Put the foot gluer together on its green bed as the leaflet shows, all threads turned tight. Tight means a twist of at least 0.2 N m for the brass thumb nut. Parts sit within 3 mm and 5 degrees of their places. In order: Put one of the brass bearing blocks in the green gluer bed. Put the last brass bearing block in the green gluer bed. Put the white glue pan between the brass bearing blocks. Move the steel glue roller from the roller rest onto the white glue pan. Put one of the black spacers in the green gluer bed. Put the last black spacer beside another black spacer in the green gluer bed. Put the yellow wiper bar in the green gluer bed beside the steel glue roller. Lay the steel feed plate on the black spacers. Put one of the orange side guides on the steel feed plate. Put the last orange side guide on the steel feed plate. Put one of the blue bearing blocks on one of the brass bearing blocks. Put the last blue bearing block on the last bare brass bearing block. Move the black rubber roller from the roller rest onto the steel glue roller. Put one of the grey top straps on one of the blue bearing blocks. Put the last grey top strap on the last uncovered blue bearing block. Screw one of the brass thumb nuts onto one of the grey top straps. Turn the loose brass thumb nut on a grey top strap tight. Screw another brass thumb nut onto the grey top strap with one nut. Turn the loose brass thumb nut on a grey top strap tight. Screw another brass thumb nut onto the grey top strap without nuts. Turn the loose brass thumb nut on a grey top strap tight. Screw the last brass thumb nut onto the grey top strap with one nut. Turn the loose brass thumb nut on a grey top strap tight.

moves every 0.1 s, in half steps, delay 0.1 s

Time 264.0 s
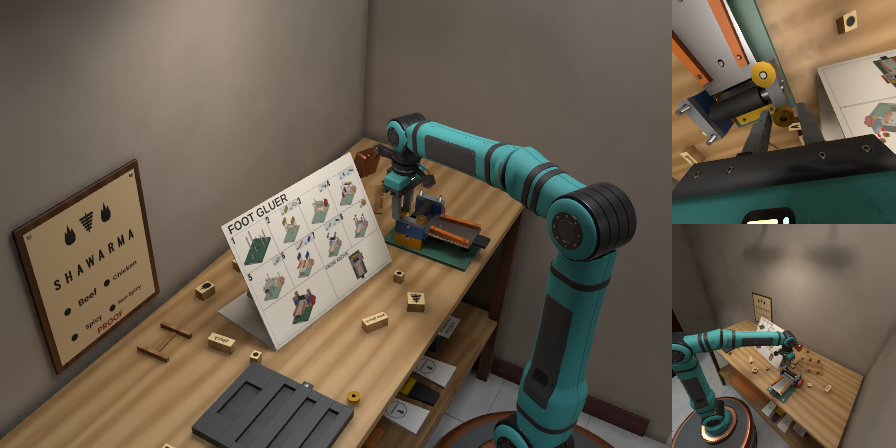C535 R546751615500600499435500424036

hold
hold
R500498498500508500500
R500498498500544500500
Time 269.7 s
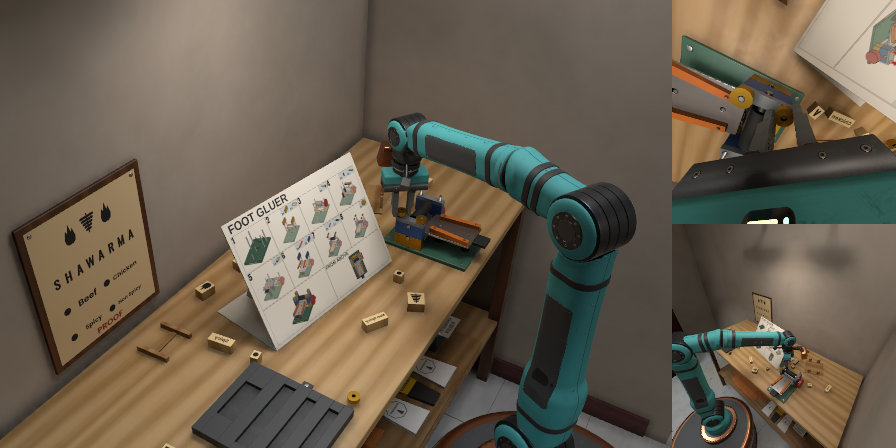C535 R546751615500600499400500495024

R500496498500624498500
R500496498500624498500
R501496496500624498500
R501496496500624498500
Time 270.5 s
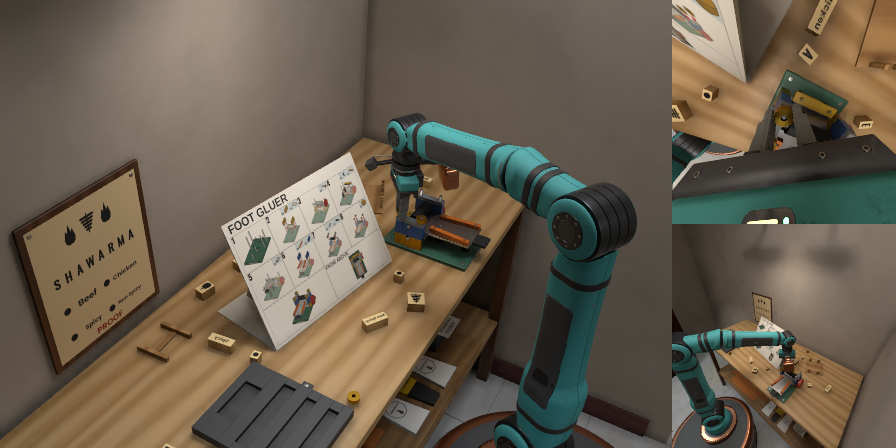C535 R545751615500600500495500600024

R501496496500624500500
R501496496500602500500
R501496496498560500500
R501496496498522500512
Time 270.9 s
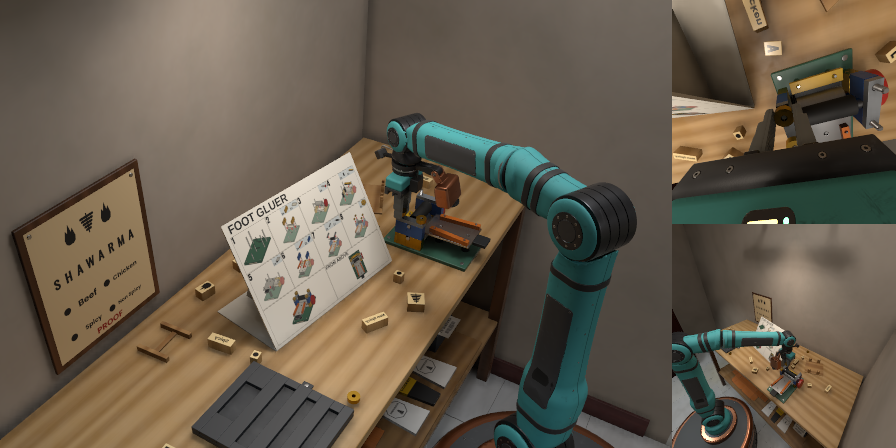C535 R545751615500600500561500579024

hold
R501496496500500500500
hold
R502498498500476500500
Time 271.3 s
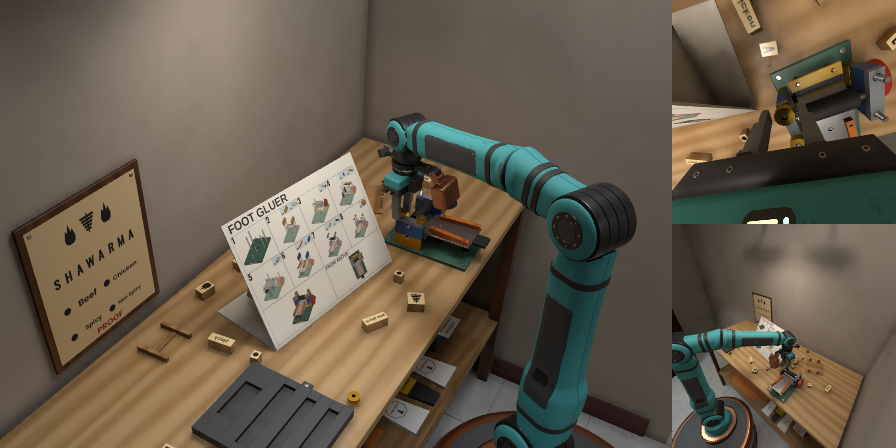C535 R545751615500600500565500576036

R502498498500434500500
R500498498500398500500
R500498498500380500500
R500498498500376500500
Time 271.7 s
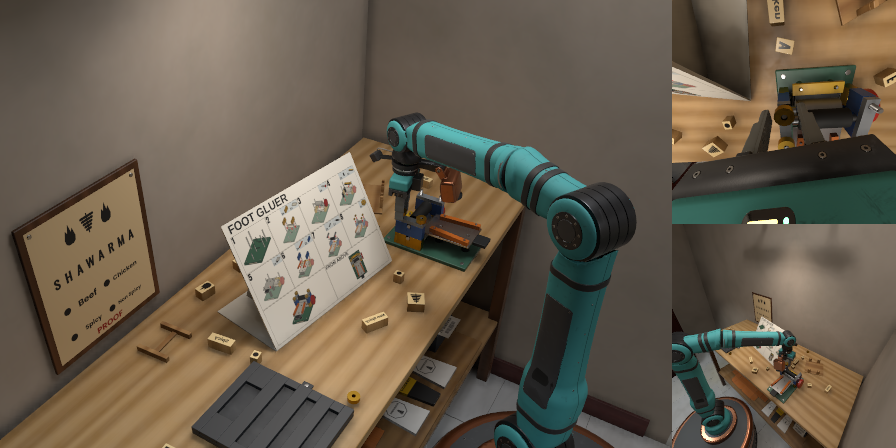C535 R545751615500600499518501598036

R500498498500376502500
R501496496500376502500
R501496496502376502500
R503496496502376500500
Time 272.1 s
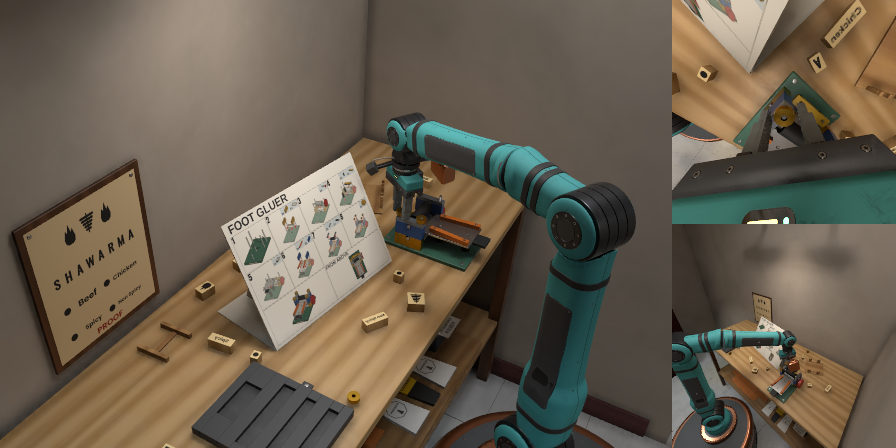C535 R545751615500600499451501587036

R502498498502376500500
R500498498500374500500
R500498498500374502500
R500498498500376502500
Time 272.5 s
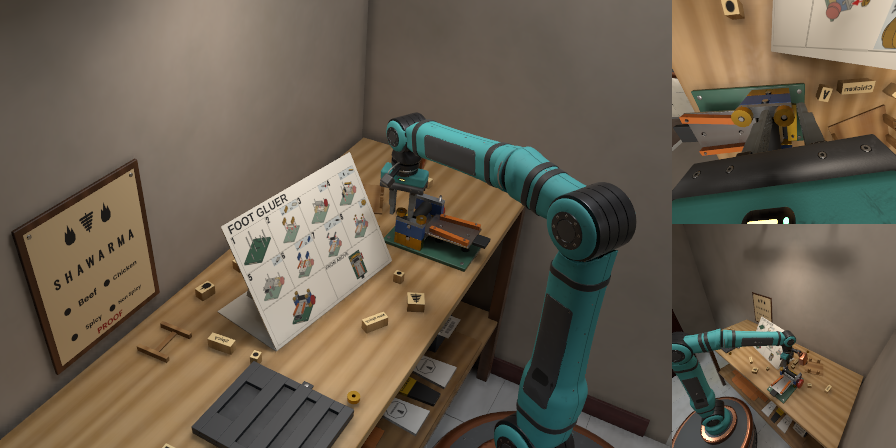C535 R545751615501600499404501527036

R502498498500376502500
R500498498500376502500
R500498498500376502500
R500496498502400502500
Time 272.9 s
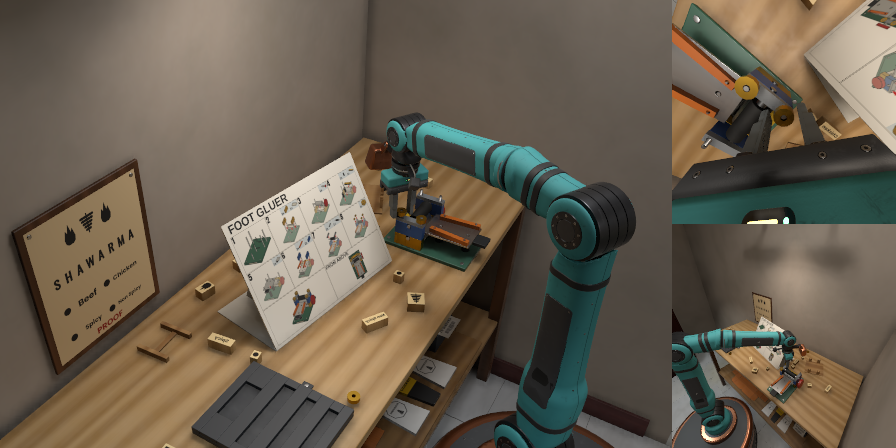C535 R545751615500600499413500451036

R503496496502440500500
hold
R500498498
hold
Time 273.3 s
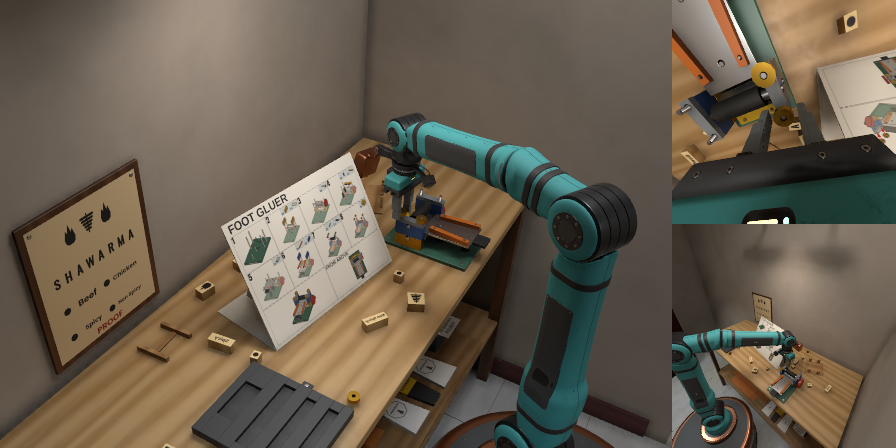C535 R546751615500600500436500423036

hold
hold
R501498496500500500478
hold
hold
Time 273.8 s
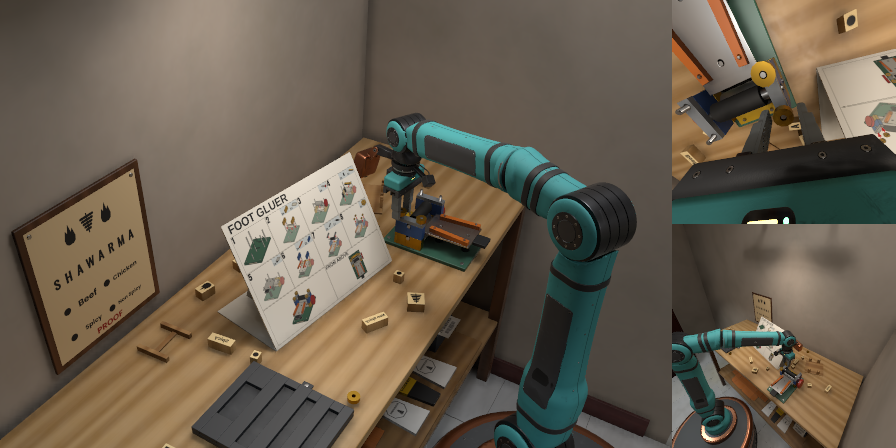C535 R546751615500600500436500424025

hold
R501496496500508500500
R501496496500544500500
R501496496500586500500
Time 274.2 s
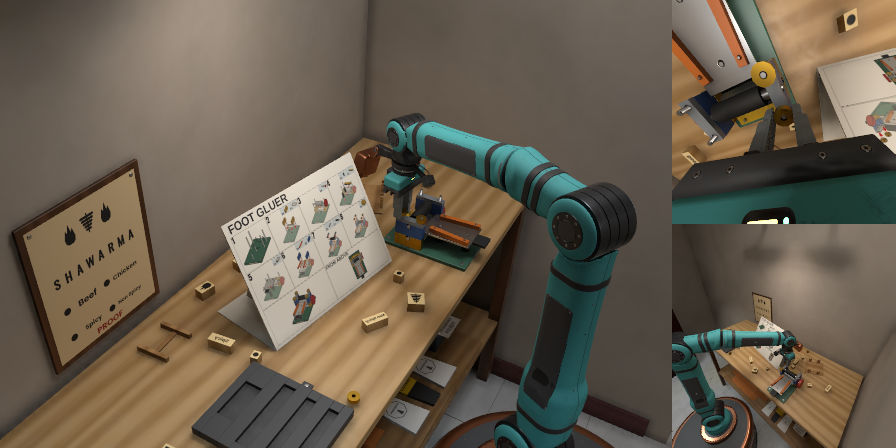C535 R546751615500600500433500426024

R501496496500614500500
R501496496500624500500
R501496496500626500500
R501496496500626500500
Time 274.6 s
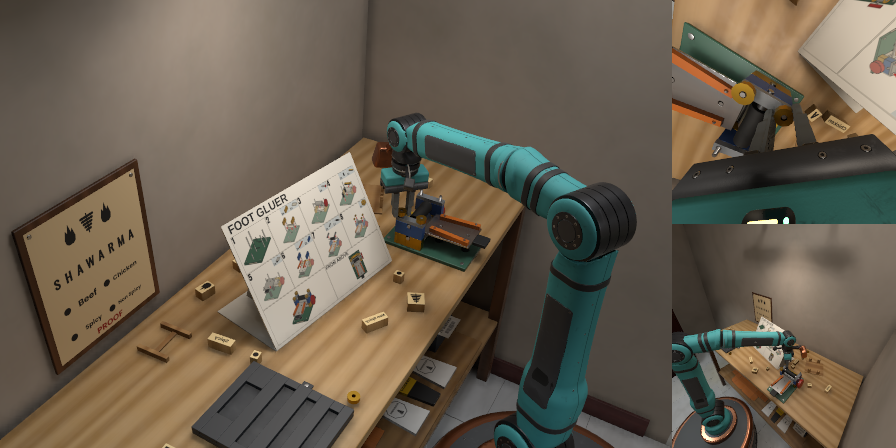C535 R546751615500600500401500485024

R501496496500626500500
R501496496500626500500
R501496496500626500500
R501496496500626498500
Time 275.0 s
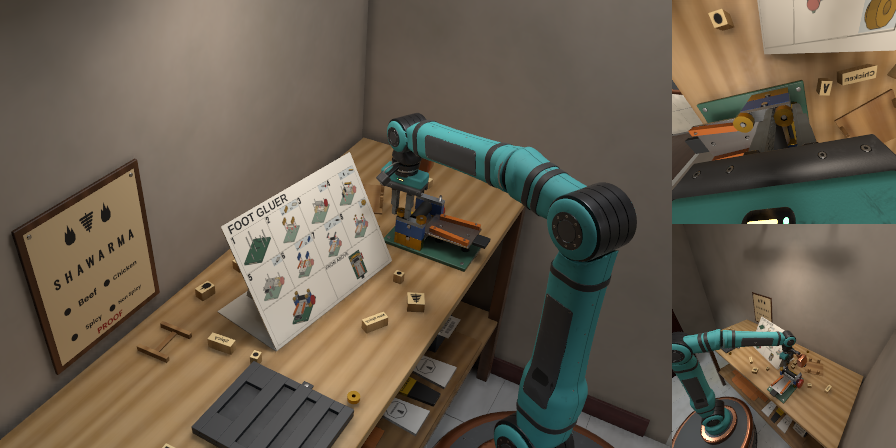C535 R546751615500600500419500559024

R501496496500626498500
R501496496500626500500
R501496496500626500500
R501496496498626500500
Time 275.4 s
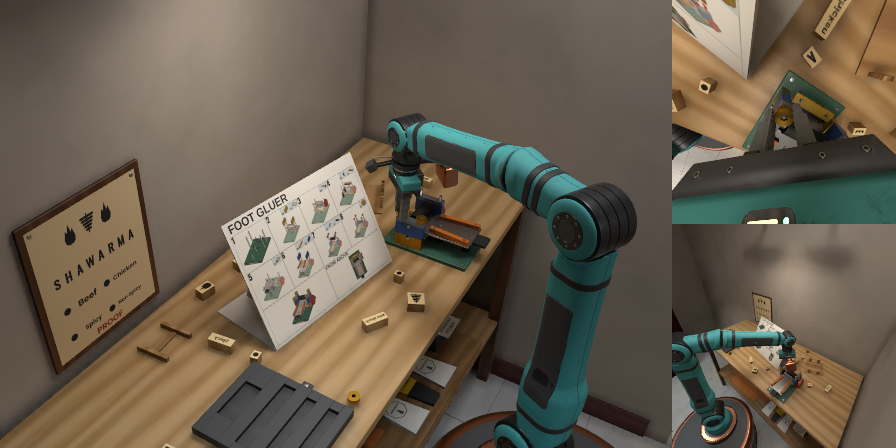C535 R545751615500600500485500599024

R501496496498626500500
R501496496498618500500
R501496496500582500500
R501496496500540500512
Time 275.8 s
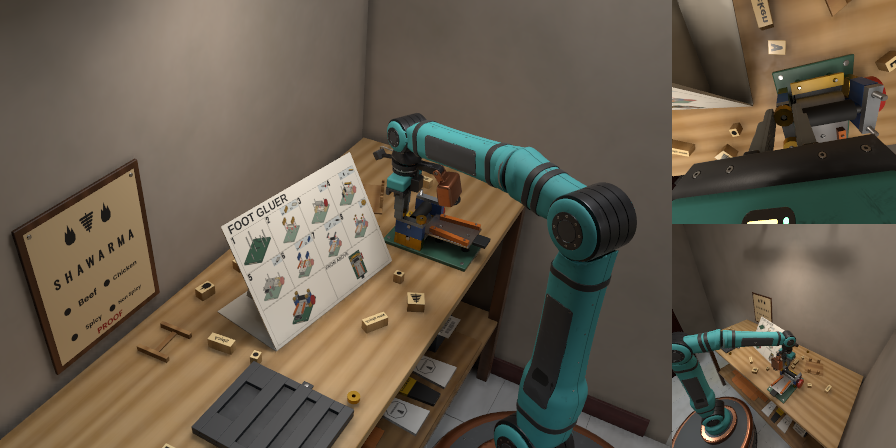C535 R545751615500600500556500583024

hold
R501496496498502500500
hold
R500498498500492500500
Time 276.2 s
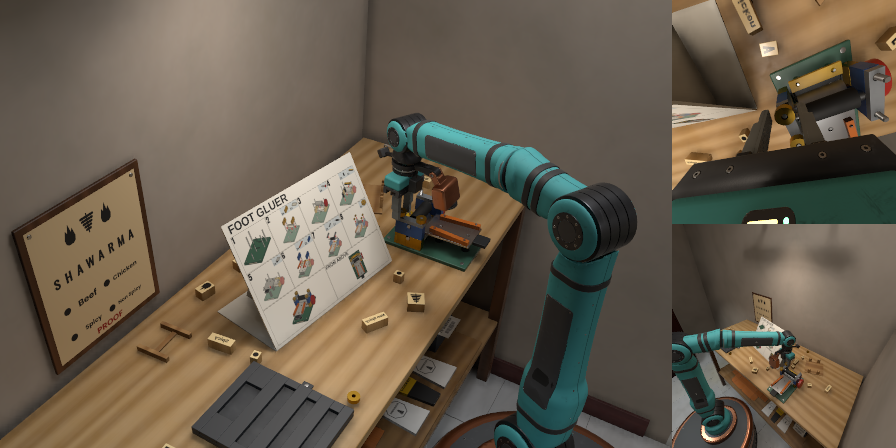C535 R545751615500600500565500576036

R502498498500456500500
R502498498500416500500
R500498498500388500500
R500498498500378500500
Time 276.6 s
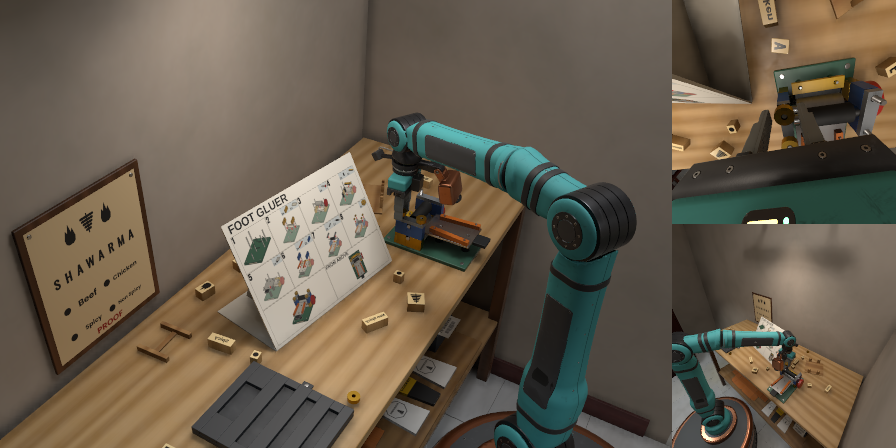C535 R546751615500600499536501593036

R500496498500374500500
R500496498500374502500
R500498498500376502500
R501498496502376502500
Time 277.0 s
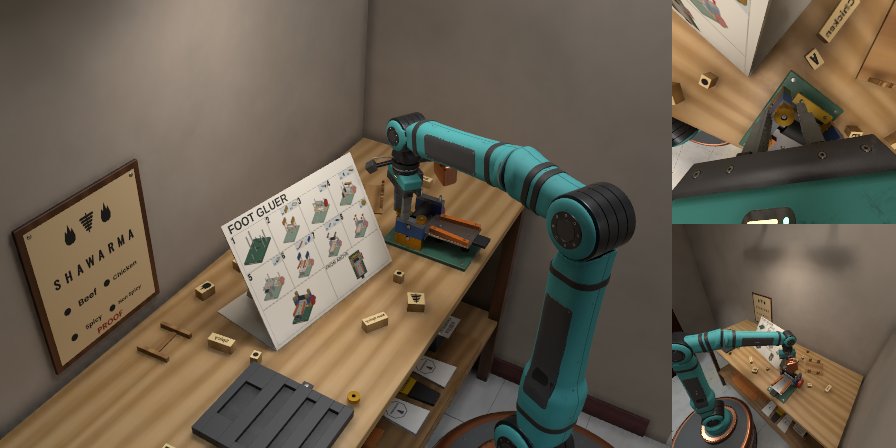C535 R545751615500600499460501592036

R501498496502376500500
R503496496502376500500
R502498498500376500500
R502498498500376502500
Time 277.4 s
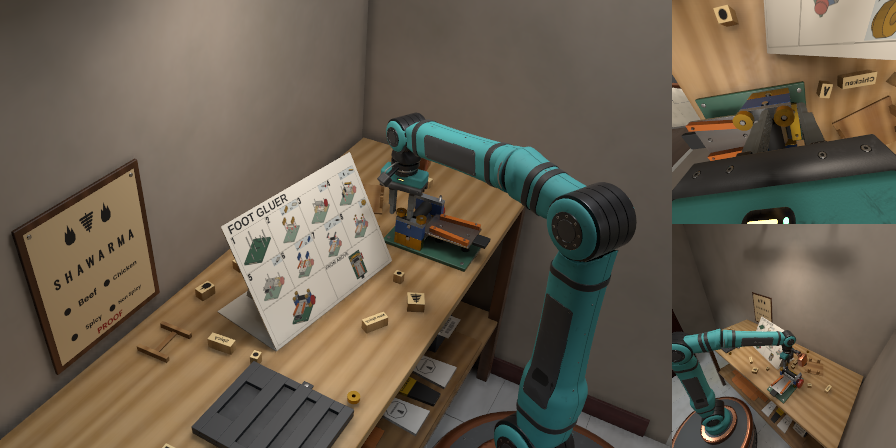C535 R545751615501600499407501537036

R500498498500374502500
R500496498500374502500
R500496498500376502500
R500498498500384502500
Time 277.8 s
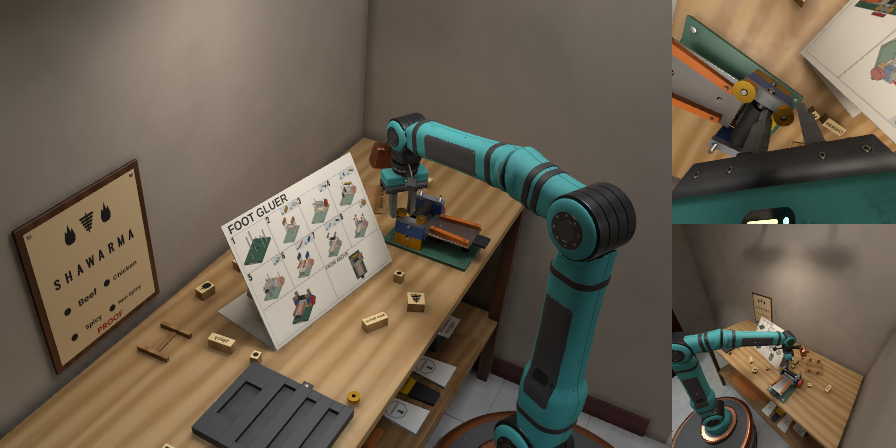C535 R545751615500600499408500460036

R500498498500420502500
R500498498500460500500
hold
hold
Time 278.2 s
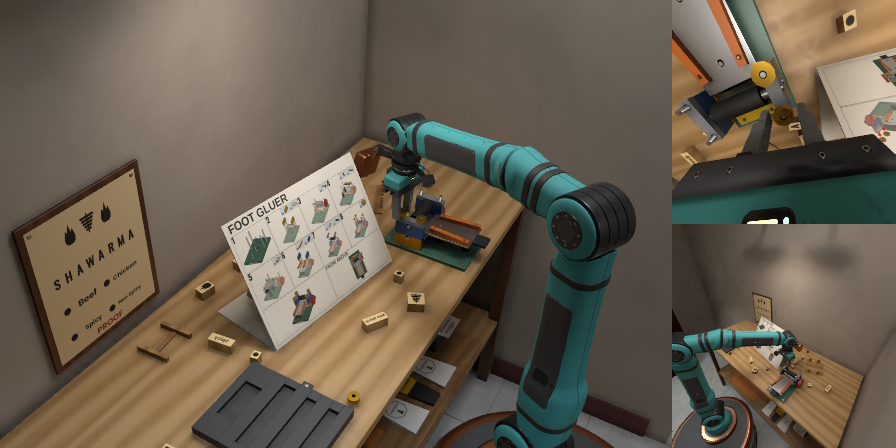C535 R545751615500600499436500424036

hold
R503498496500500500478
hold
hold
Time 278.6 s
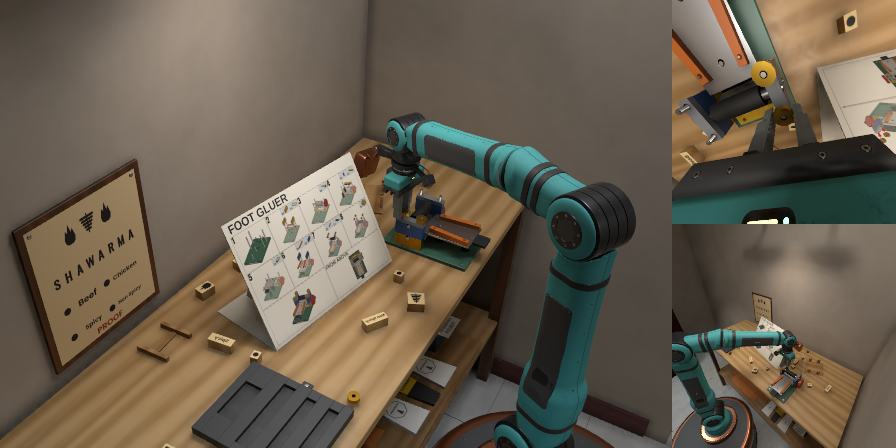C535 R546751615500600499436500423025

hold
R501498496500508500500
R501498496500544500500
R501498496500586500500
R501496496502614500500
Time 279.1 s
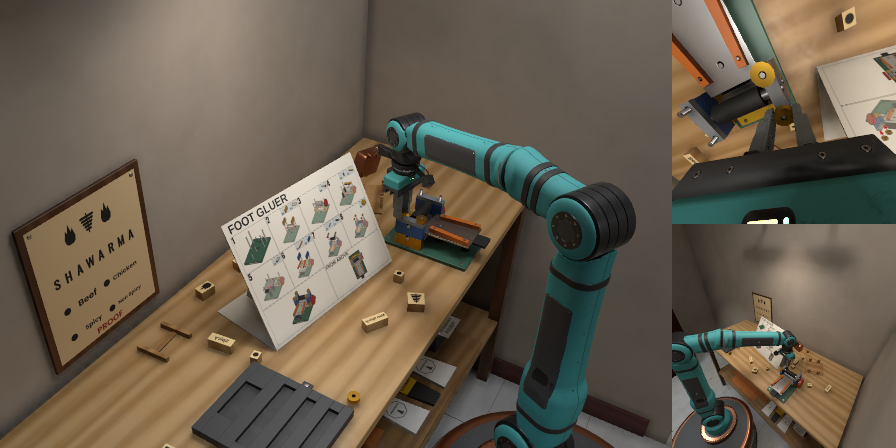C535 R546751615500600499430500429024

R501496496502624500500
R501496496500626500500
R501496496500626498500
R501496496500626498500
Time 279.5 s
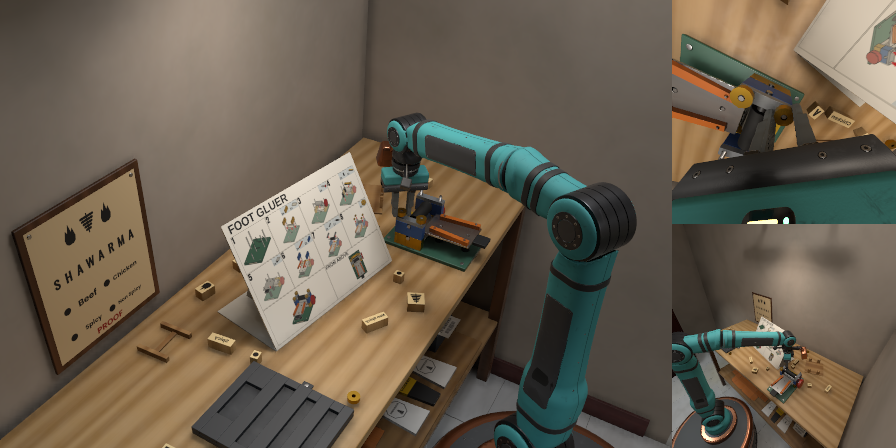C535 R546751615500600499400500494024

R501496496500626498500
R501496496500626498500
R501496496500626498500
R501496496500624498500
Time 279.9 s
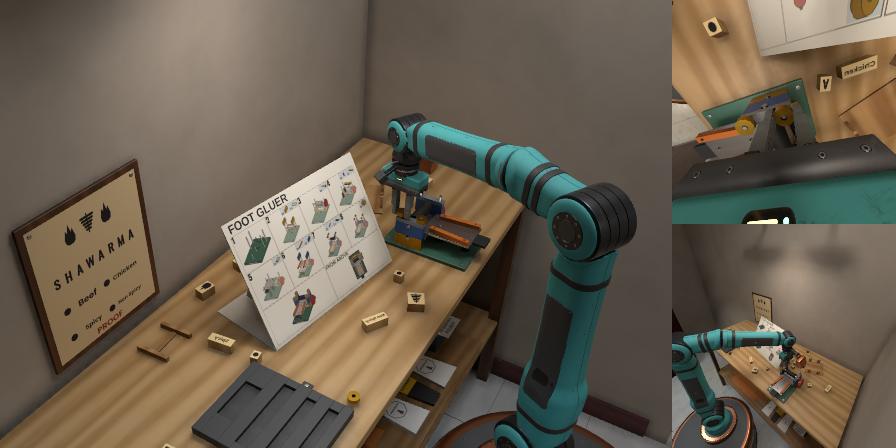C535 R546751615500600500426500567024

R501496496500624500500
R501496496498626500500
R501496496498626500500
R501496496500626500500
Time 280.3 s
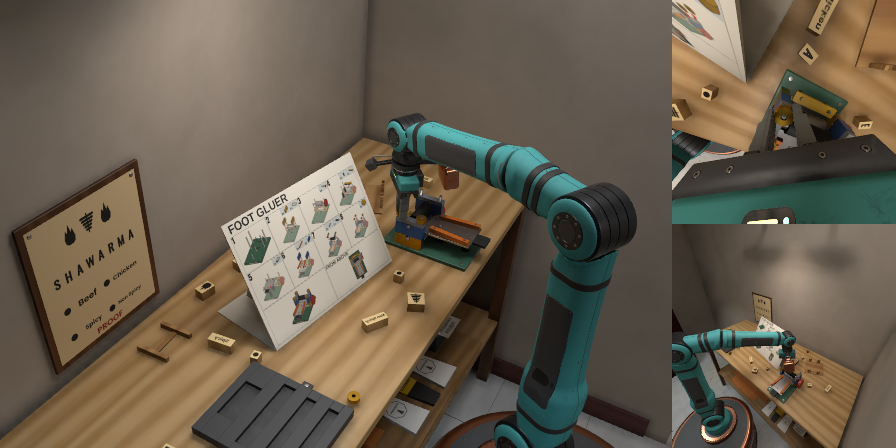C535 R546751615500600500494500600024

R501496496500618500500
R501496496498580500500
R501496496498540500512
hold
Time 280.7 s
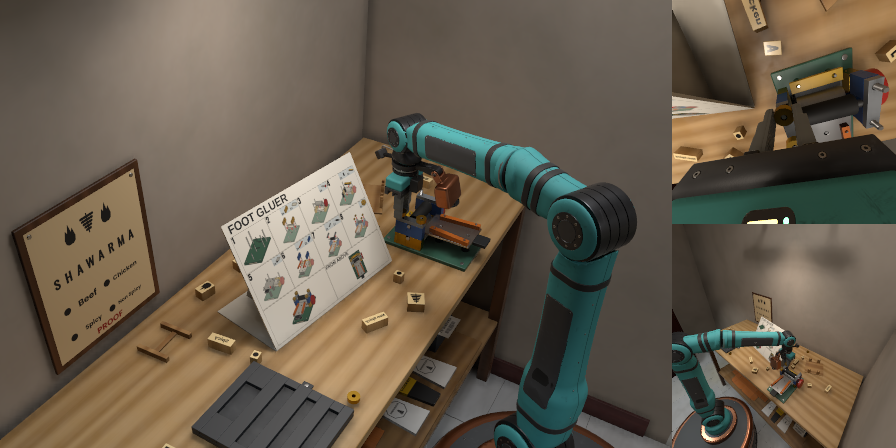C535 R546751615500600500561500579024

hold
hold
R500498498500492500500
R500498498500456500500
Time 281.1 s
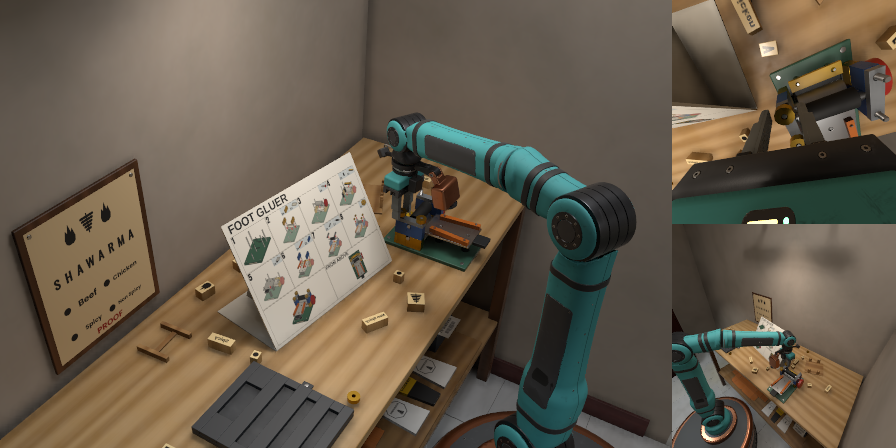C535 R545751615500600499565501576036

R500498498500414500500
R500498498500386500500
R500496498502376502500
R502496498502376502500
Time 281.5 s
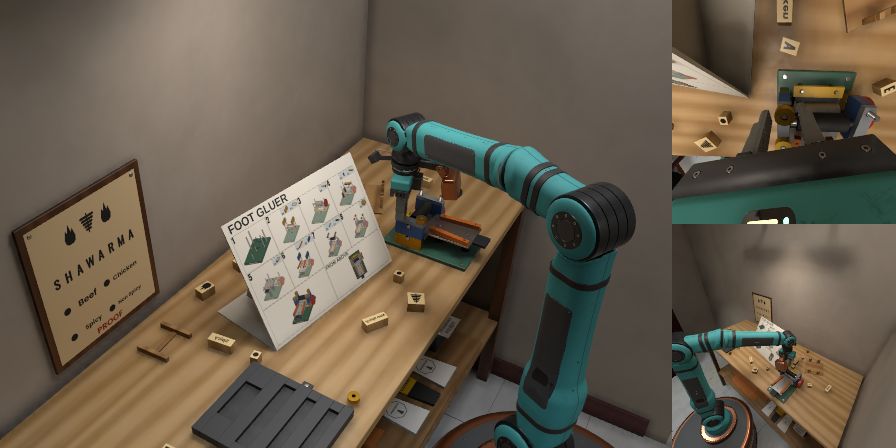C535 R545751615500600499508501600036

R503496496500376500500
R501498496500376500500
R500498498500374500500
R500498498502374502500
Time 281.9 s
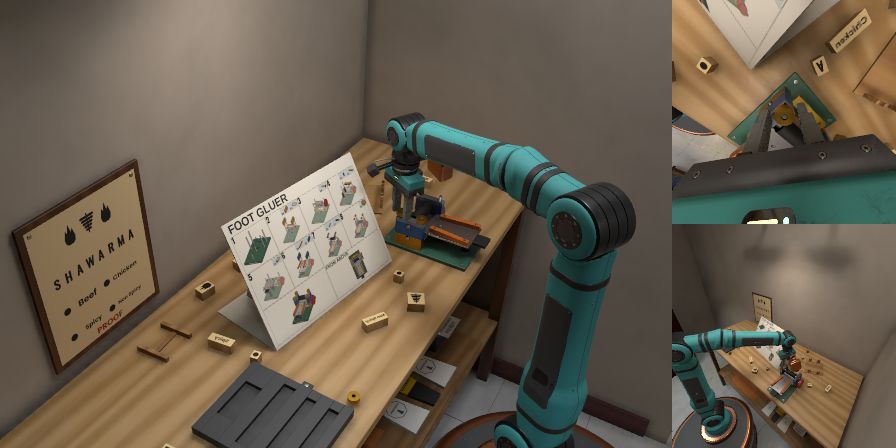C535 R545751615500600499443501582036

R502498498502376502500
R501498496500376502500
R500498498500376500500
R500498498500376500500
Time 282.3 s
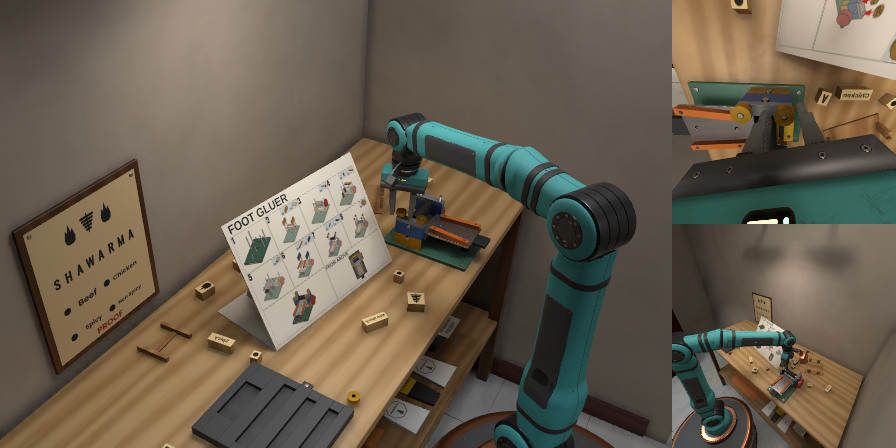C535 R546751615500600499402500518036

R502496498500376502500
R503496496500376502500
R500496498500382502500
R500498498500418502500
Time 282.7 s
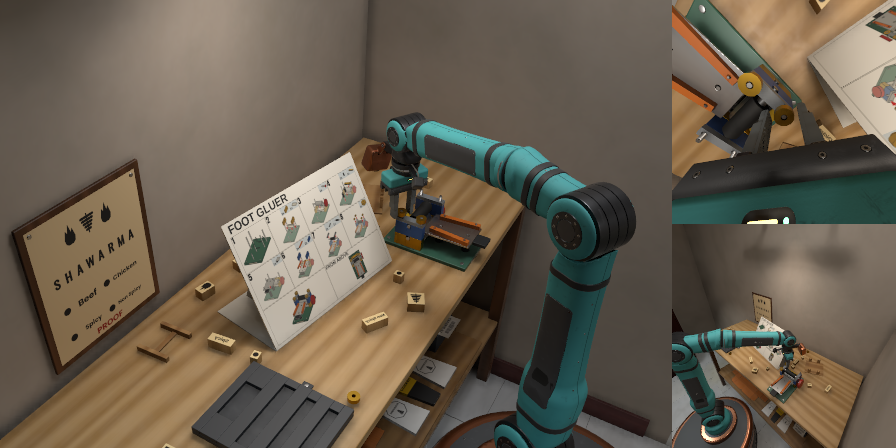C535 R546751615501600499418500443036

hold
hold
hold
hold
R500498498502500500478
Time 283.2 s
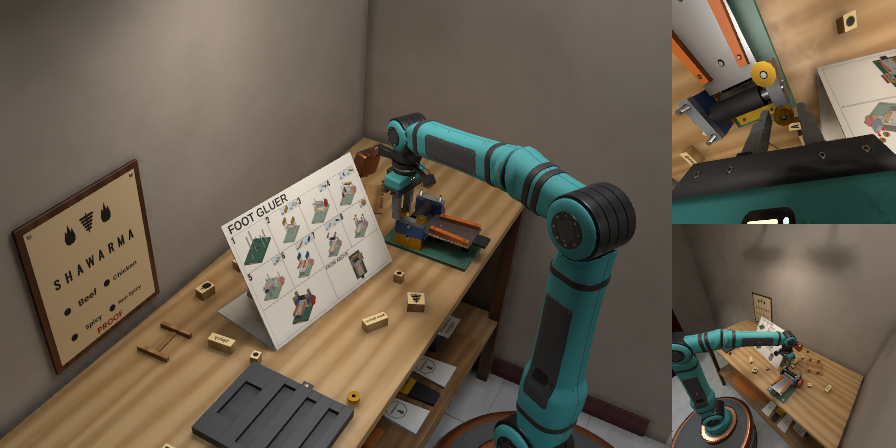C535 R546751615500600499435499424036

hold
hold
hold
R501496496500524500500
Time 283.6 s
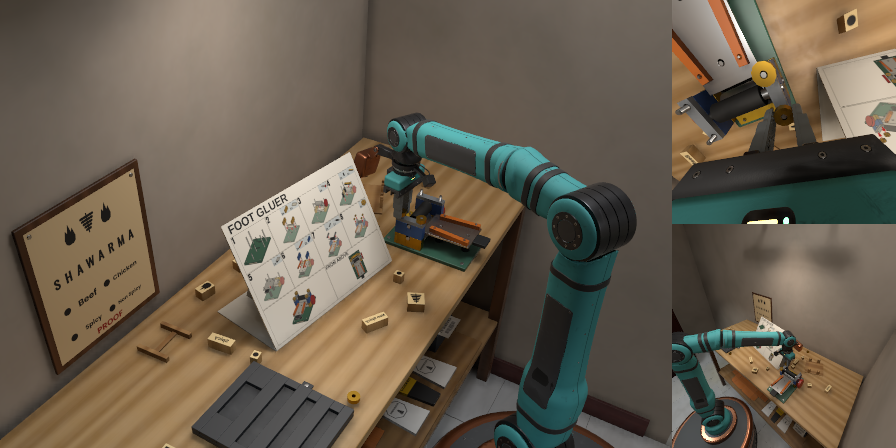C535 R546751615500600500436500424024

R501496496500566500500
R501496496500602500500
R501496496500620500500
R501496496500624498500
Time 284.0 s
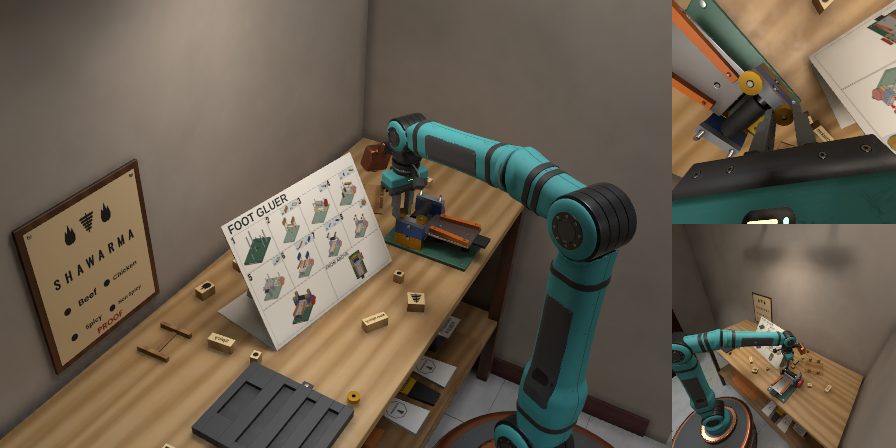C535 R546751615500600500410500457024

R501496496500626498500
R501496496500626498500
R501496496500626498500
R501496496500626498500
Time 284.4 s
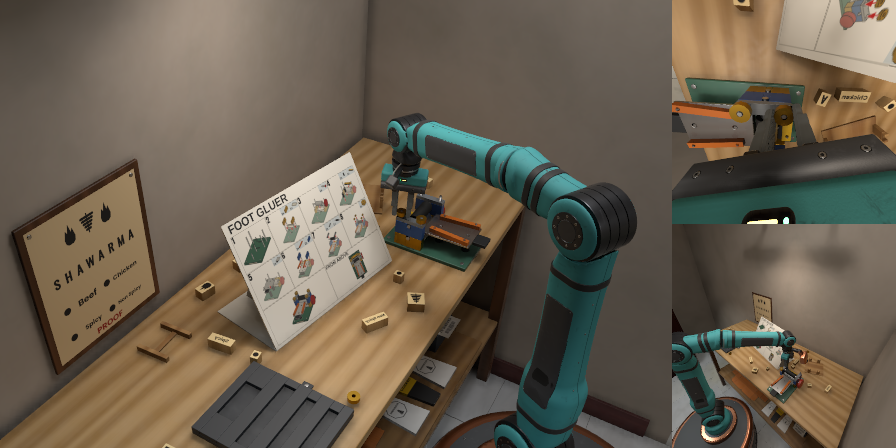C535 R546751615500600500406500533024

R501496496498626500500
R501496496498626500500
R501496496498626500500
R501496496498624498500
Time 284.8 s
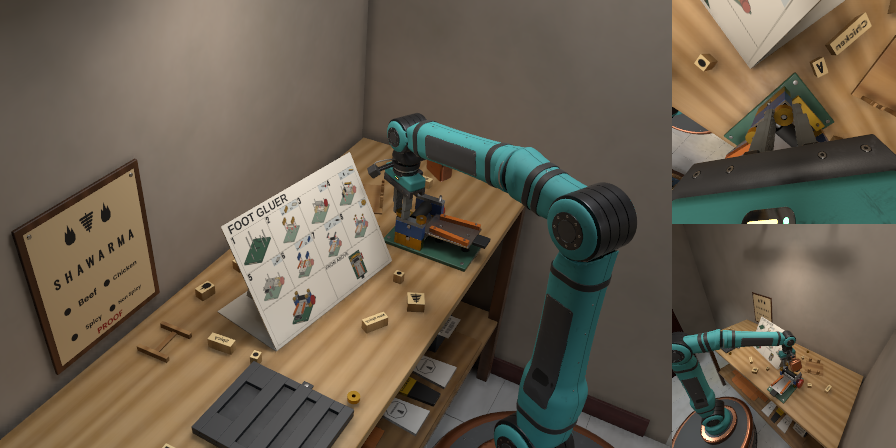C535 R546751615500600500457500590024

R501496496498624500500
R501496496498624500500
R501496496498624500500
R501496496498602500500
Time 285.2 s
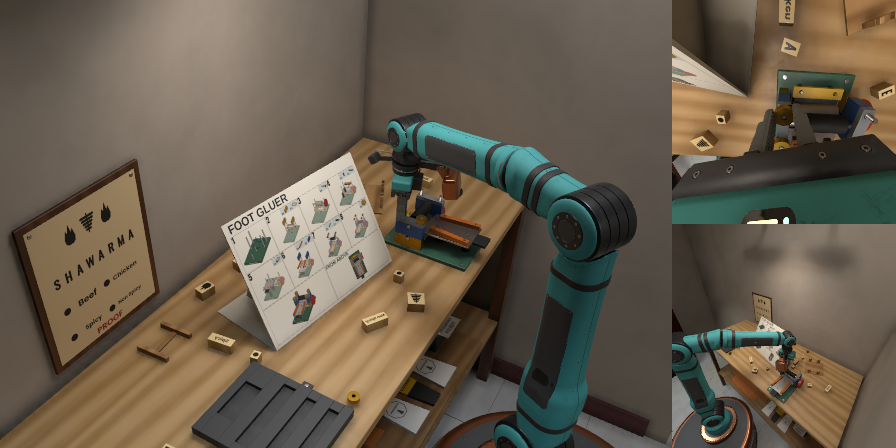C535 R546751615500600500533500594024

R501496496498560500500
R501496496498522500512
R501496496500504500500
hold
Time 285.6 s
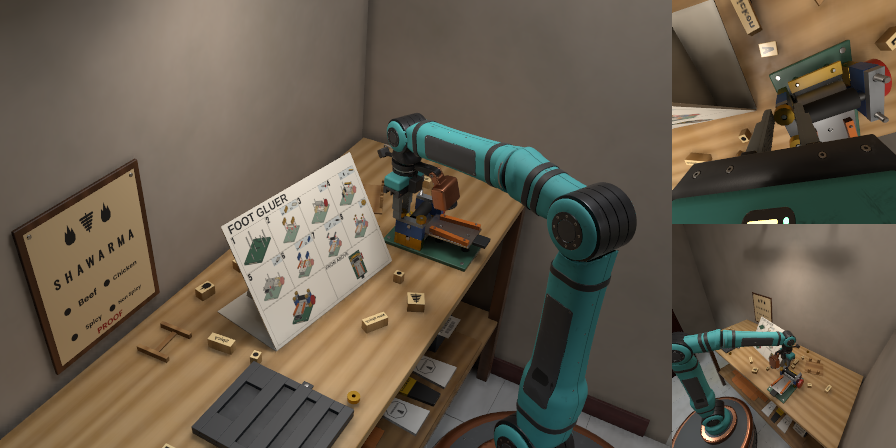C535 R546751615500600500565500576037

hold
R500498498500476500500
R500498498500434500500
R500498498500398500500
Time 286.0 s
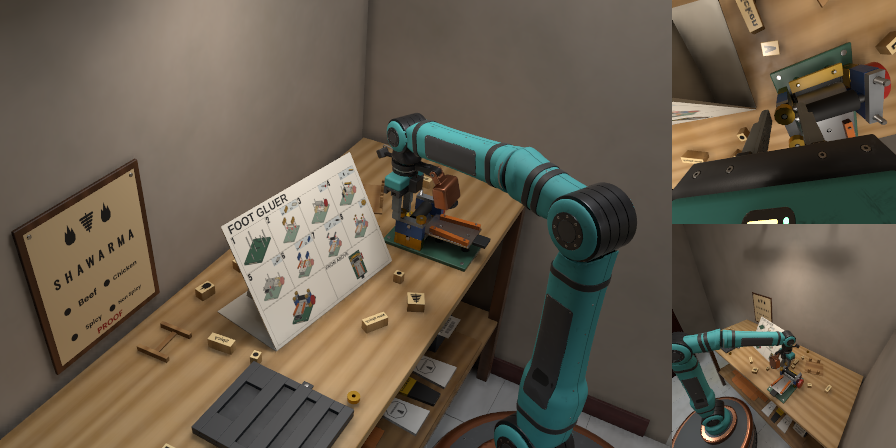C535 R545751615500600500558500581036

R500498498500380500500
R502496498500376500500
R502496498500376500500
R501496496500376500500
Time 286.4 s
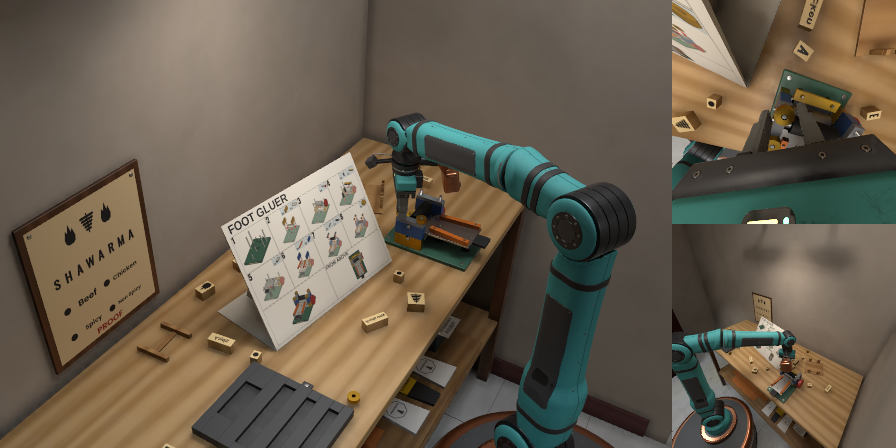C535 R546751615500600499488501599036

R501498496500376502500
R500498498500376502500
R502498498500376502500
R500498498502374500500
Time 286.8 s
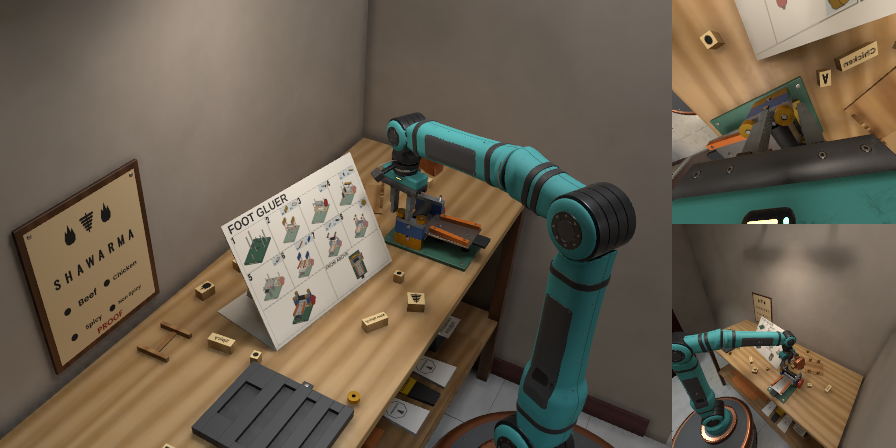C535 R546751615500600499422501562036

R501498496502374500500
R501498496502376502500
R502496498500376502500
R502496498500376502500
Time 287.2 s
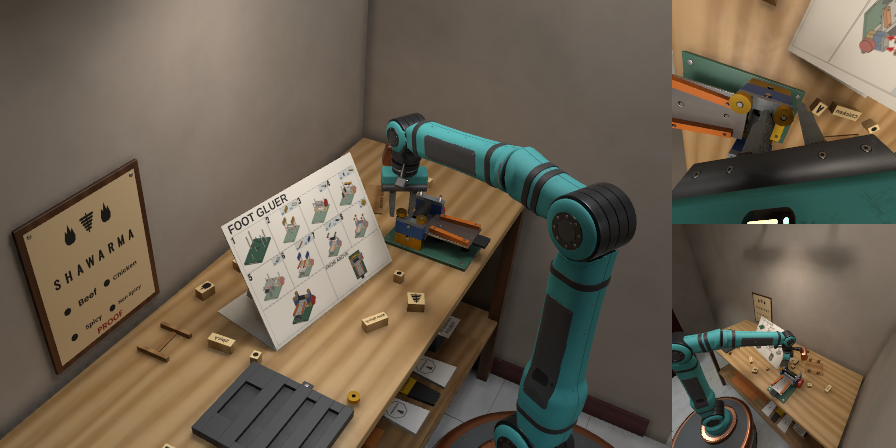C535 R546751615500600499402500479036

R500498498500376500500
R500498498500400500500
R500498498500440500500
hold
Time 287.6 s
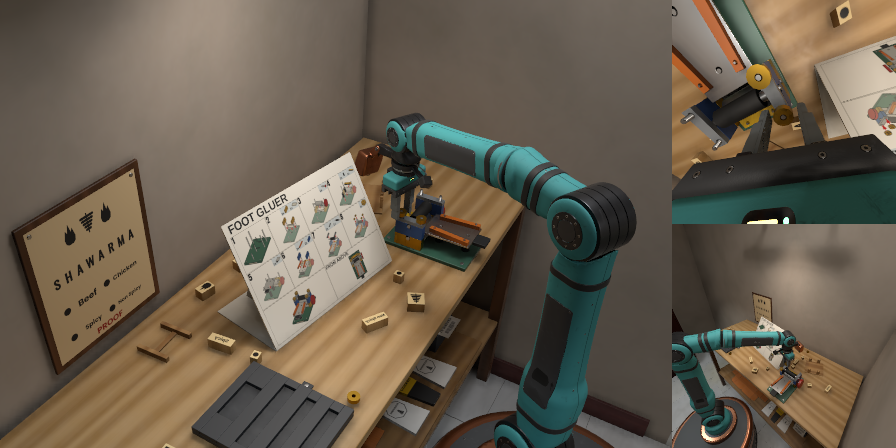C535 R545751615501600500432500427036

hold
hold
hold
R500498498500500500478
hold
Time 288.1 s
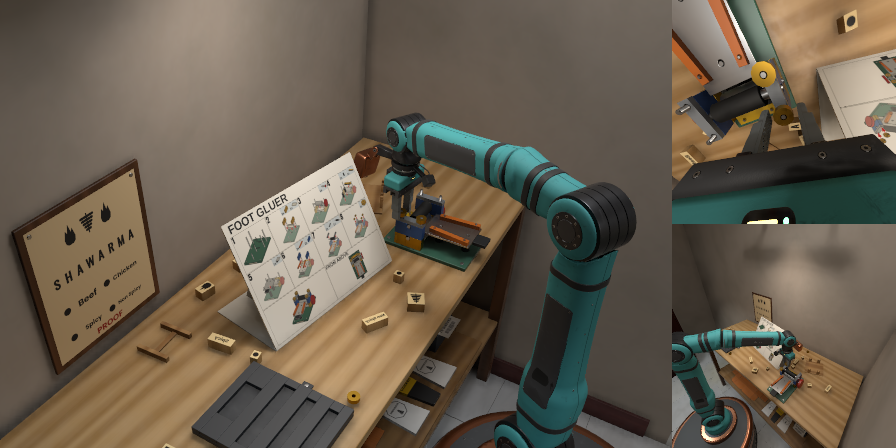C535 R546751615501600499436500424036

hold
hold
R501496496500524500500
R501496496500566500500
